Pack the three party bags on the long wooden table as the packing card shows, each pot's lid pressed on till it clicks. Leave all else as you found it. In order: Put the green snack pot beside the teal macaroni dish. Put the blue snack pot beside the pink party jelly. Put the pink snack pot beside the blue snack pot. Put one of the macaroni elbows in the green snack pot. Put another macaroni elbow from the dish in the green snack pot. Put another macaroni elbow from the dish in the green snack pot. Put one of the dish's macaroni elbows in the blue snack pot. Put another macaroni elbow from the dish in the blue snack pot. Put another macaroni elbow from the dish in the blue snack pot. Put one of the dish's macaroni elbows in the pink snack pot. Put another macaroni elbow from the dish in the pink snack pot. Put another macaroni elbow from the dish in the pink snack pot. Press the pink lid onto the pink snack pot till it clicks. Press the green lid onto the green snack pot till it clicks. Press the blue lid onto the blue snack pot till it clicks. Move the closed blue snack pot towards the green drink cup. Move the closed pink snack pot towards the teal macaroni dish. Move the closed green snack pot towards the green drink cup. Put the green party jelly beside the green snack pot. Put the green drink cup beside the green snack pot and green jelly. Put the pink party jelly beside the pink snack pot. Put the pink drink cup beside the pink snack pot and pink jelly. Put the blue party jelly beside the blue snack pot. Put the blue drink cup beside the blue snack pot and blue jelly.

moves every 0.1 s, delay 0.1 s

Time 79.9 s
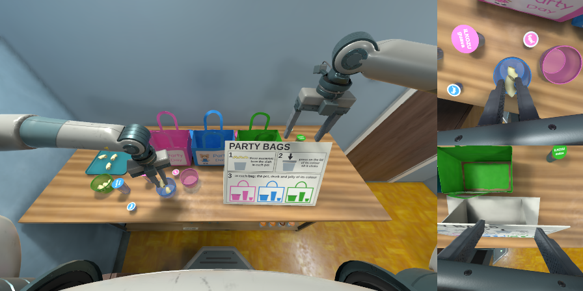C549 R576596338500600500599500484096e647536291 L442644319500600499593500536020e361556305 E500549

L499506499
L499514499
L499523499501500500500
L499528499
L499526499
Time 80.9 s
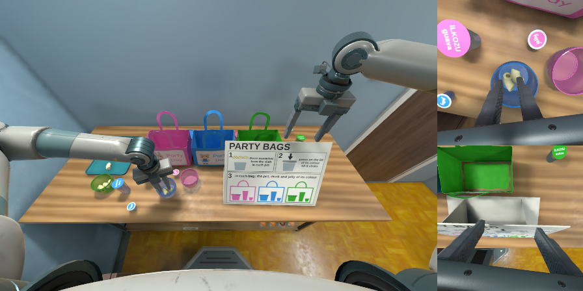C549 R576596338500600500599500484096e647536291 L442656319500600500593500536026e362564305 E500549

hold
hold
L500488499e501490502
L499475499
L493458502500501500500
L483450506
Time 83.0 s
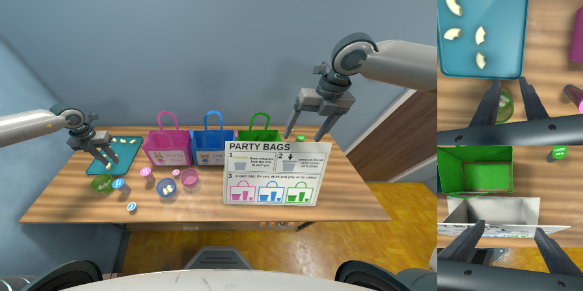C549 R576596338500600501599500484096e647536291 L374644348501600499599499516036e341554273 E500549

L460509515501503501500
L477505509
hold
hold
hold
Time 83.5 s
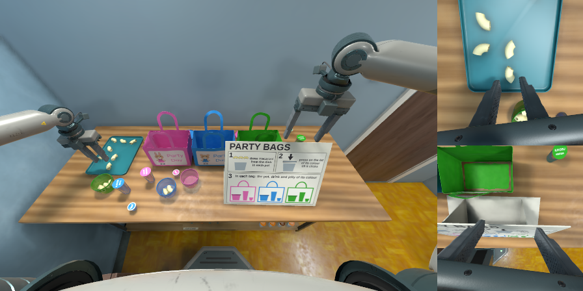C549 R576596338500600500599500484096e648536291 L359649354501600499599499512036e342556274 E500549

hold
hold
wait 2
L502498499
hold
hold
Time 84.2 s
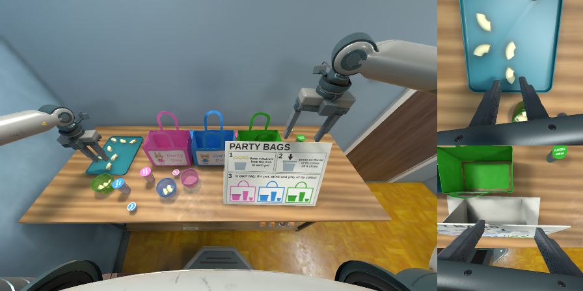C549 R576596338500600500599500484096e647536291 L359649354500600499599500512036e342556274 E500549

hold
L500499499500496500500e501497503
L500499499500491500500
L501499500500485500500
L501500499500481500500
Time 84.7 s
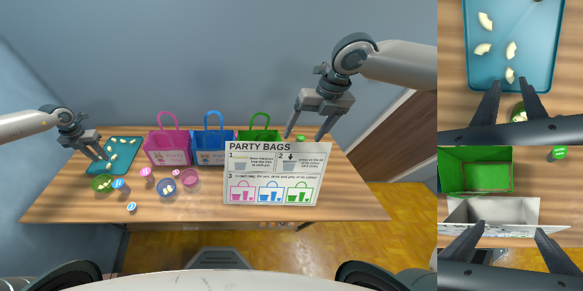C549 R576596338500600500599500484096e647536291 L359648354500600499598500518036e342555275 E500549

L501500499500478500500
L500500499500476500500
L500500499500476500500
L500500499500476500500
L501499499500476501500
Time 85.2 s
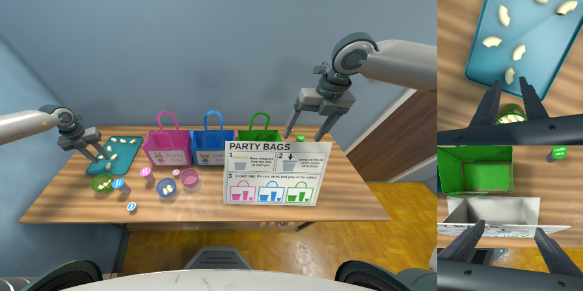C549 R576596338500600500599500484096e647536291 L359649354501600499587500549036e342555275 E500549

L501499499500476501500
L501499499500476500500
L501500499501476500500
L500500499501476500500e501498503
L500499499500476500500
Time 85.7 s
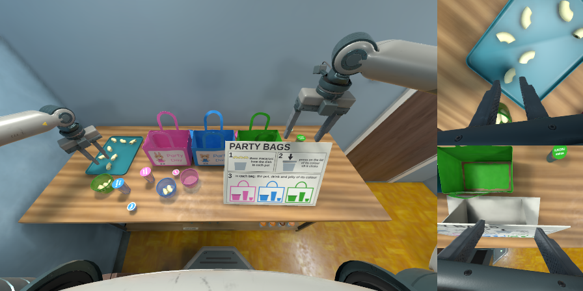C549 R576596338500600500599500484096e647536291 L359649354500600500565500576036e342556275 E500549

L501499500500476500500
L501500500500476500500
L501500499500476500500
L500499499500476500500
L500499499500476500500
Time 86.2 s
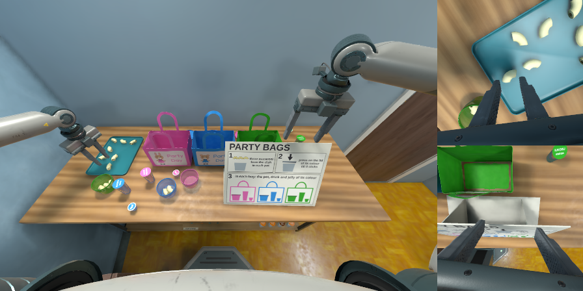C549 R576597338500600500599500484096e647536291 L359650354500600500535500594036e342556275 E500549

L500499499500476500500
L501500499500476500500
L501500499500476501500
L501500499500476501500
L501499499500476500500
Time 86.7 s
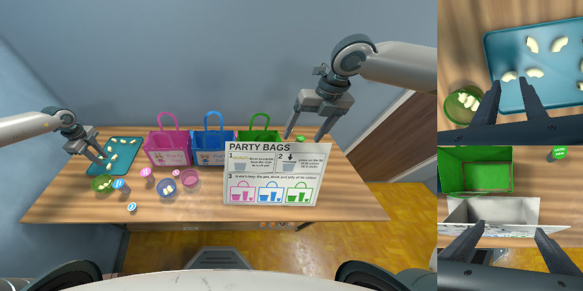C549 R576597338500600500599500484096e648536291 L359651355500600500500500600036e342556275 E500549

L501499499500476500500e501498503
L500499499500476500500
L500499499501476500500
L500499499501476500500
L501500499500476500500
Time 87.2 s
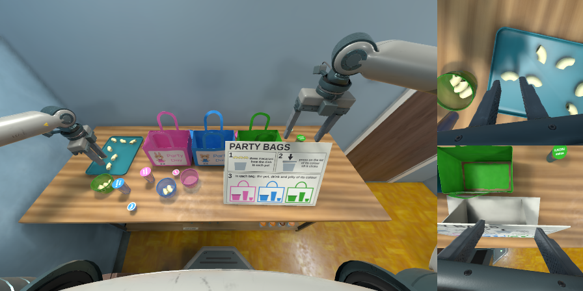C549 R576596338500600500599500484096e647536291 L359650355500600500465500594036e342555275 E500549

L501500499500476500500
L501500500500476500500
L500500500500476501500
L500499499500476501500
L501499499500476500500
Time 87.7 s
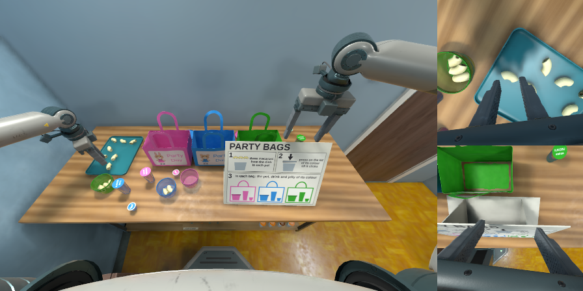C549 R576596338500600500599500484096e647536291 L359651355500600500435500576036e342556275 E500549

L501499499500476500500e501497503
L501500499500476500500
L501500500500476500500
L501500499500476500500
L500499499500476500500
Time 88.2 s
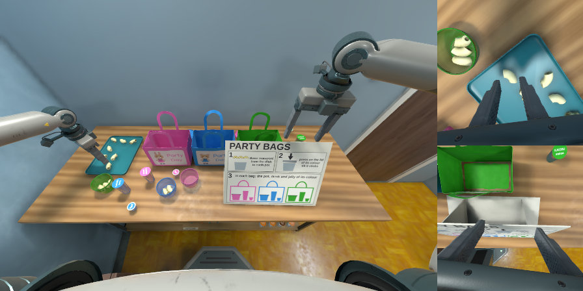C549 R576596338500600500599500484096e647536291 L359651355500600500413500549036e343555276 E500549

L500499499500476500500
L500499499500476500500
L500500499500477500500
L501500499500484501500
hold
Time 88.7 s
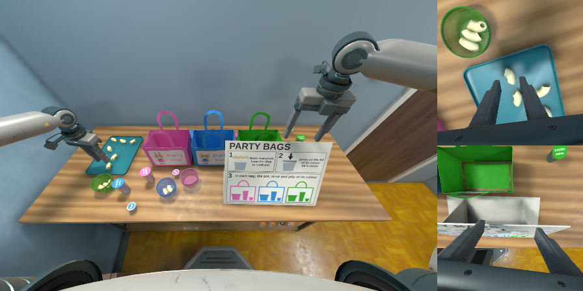C549 R576596338500600500599500484096e647536291 L359651355501600500401501516036e343555276 E500549

hold
L500499499500499500500
hold
hold
L501504499501493500500
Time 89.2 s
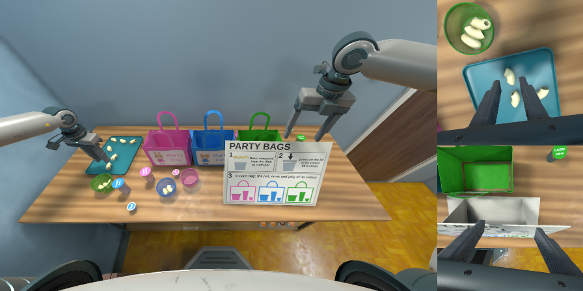C549 R576596338500600500599500484096e647535291 L359651355500600499401500511036e343555276 E500549

L501510499501488500500
L501520499501488500500
L501525499
L501527499
L501523499
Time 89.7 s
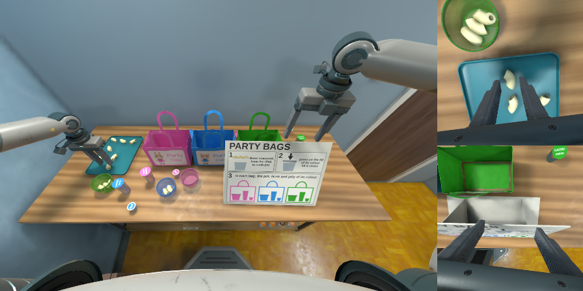C549 R576596338500600500599500484096e647536291 L359658355500600500400500500036e343557277 E500549

L501515499
hold
hold
L500499498500500500481
hold
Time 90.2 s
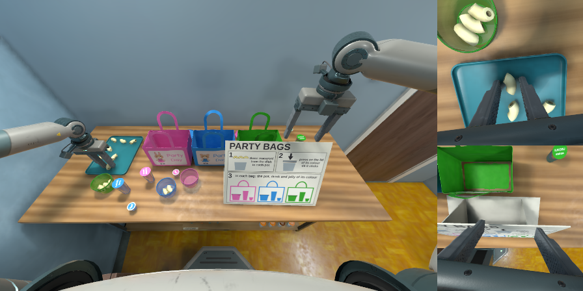C549 R576596338500600500599500484096e647536291 L359663355500600500400500499036e344560278 E500549

hold
hold
L501496499
L501486499500500500495e500493501
L502473499500501500500
L505458498500503500500
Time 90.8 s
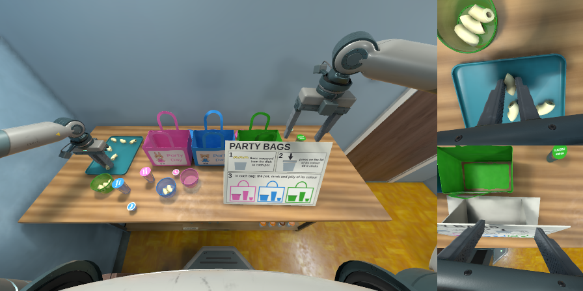C549 R576596338500600500599500484096e647536291 L359662355500600500400500499021e344559278 E500549

L510449496500507500500
L519456493500513500500
L527470489500518500500
L533483487500522500500
L535488487500523500500
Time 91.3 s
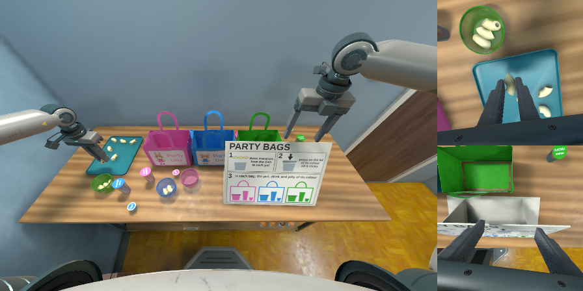C549 R576596338500600500599500484096e647536291 L364646353500600501401500512021e342554274 E500549

L535490486499524500500
L536490486499524499500
Re499499501 L536490486499524499500e502494505
L535489486500524499500
L535489486500524500500
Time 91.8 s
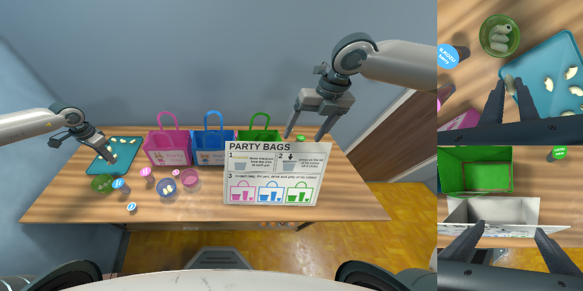C549 R576596338500600500599500484096e647536291 L378642347500600500411500545021e341553273 E500549

L535490485500524500500
L536490486500523500500
L536490486499523499500
L535490486499524499500
L535490486499524500500
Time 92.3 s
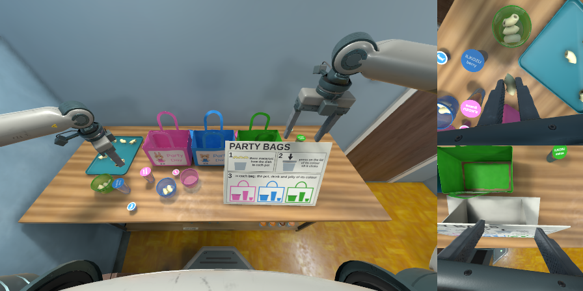C549 R576596338500600500599500484096e647535291 L393638342500600501431500573021e342551275 E500549

L535490486500524500500
L535490486500524500500e507494515
L535490486500524499500e507493515
L535489486500523499500
L535489486499523500500
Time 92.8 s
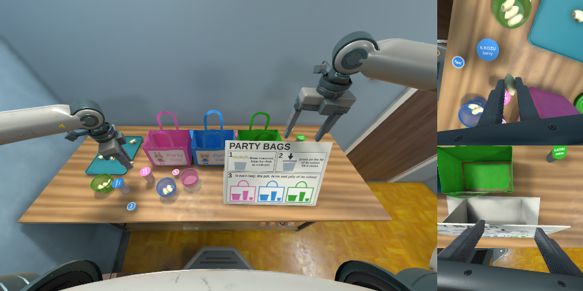C549 R576596338500600500599500484096e647535291 L407633336500600500461500592021e345549280 E500549

L535490486500524500500
L535491486500524500500
L535493486500524499500
L535499486499524499500
L535506486499524500500e516500527
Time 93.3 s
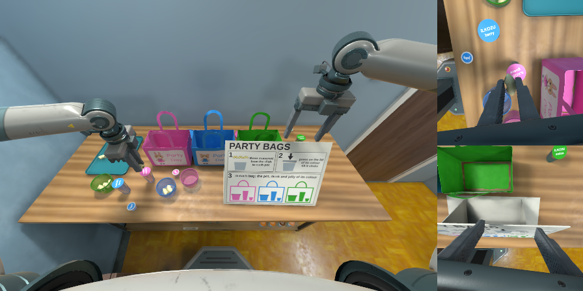C549 R576596338500600500599500484096e647535291 L422630330500600500494500600021e349547288 E500549

L535514486500523500500e520501530
L535519486500523500500e520505530
L534524485500523499500
L533527486500523499500
L528525488500520499500
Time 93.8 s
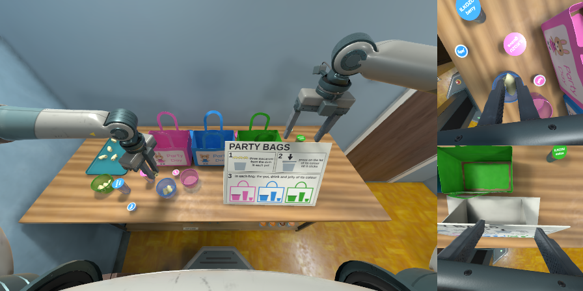C549 R576596338500600500599500484096e647535291 L436636325500600500528500596021e357549300 E500549

L522520490500515500500
L513512494500509500500
L506505496
L502501498
hold
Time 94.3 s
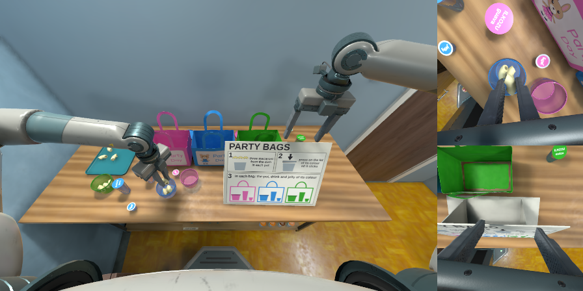C549 R576596338500600500599500484096e647535291 L445644321500600499547501588021e364554308 E500549

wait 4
L499499499
L498499499
hold
hold
hold
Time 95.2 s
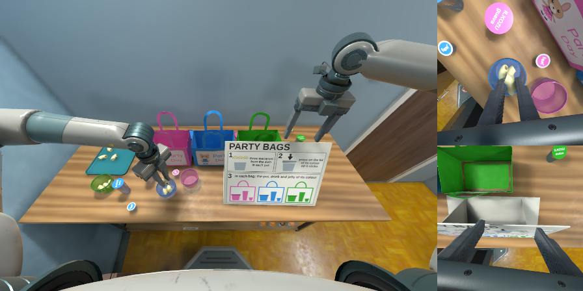C549 R576596338500600500599500484096e647535291 L445644321500600499548501588021e364554307 E500549

L500506499
L501513499501500500500
L501522499
L501526499501501500500
L500524499e503512503
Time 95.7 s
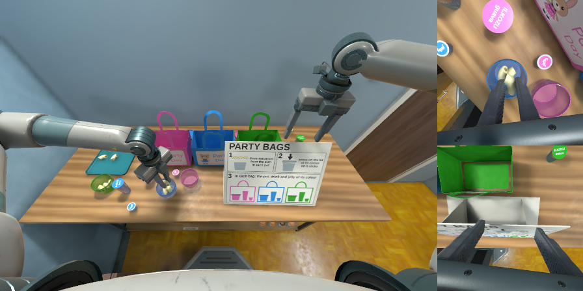C549 R576596338500600500599500484096e647535291 L445649321500600500548500588021e364556308 E500549

L500519499501500500510
L500512499501500500506
hold
L500502499
hold
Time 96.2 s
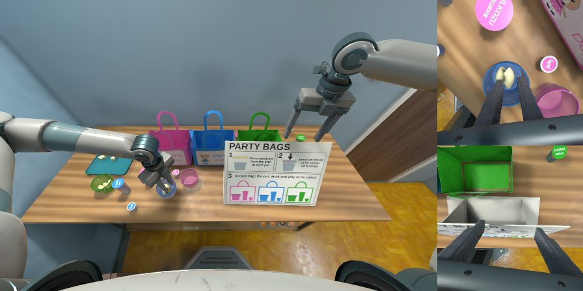C549 R576596338500600500599500484096e647535291 L445655321500600500548500588027e366560309 E500549

hold
hold
hold
hold
hold
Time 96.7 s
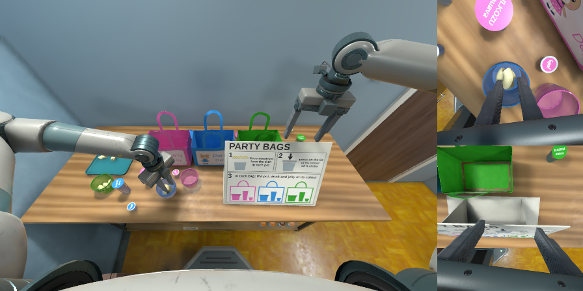C549 R576596338500600500599500484096e647535291 L445656321500600501548500588027e366560309 E500549

L500488499
L499474499
L498456502500499500500
L495444504500498500500
L491438509500495500500e490462489
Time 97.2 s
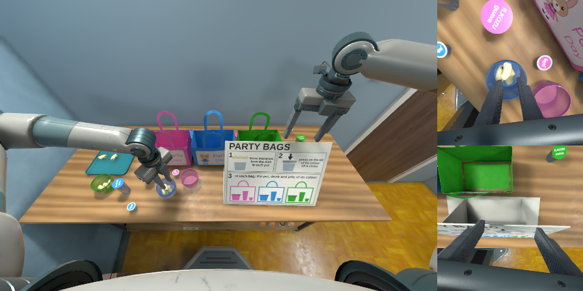C549 R576596338500600500599500484096e647535291 L444646322500600501548499588027e364557308 E500549

L486436514500493500509e488461485
L482436518500491500500e489462483
L480437520499490500500
L479437520499490500500
L479438521499489500500
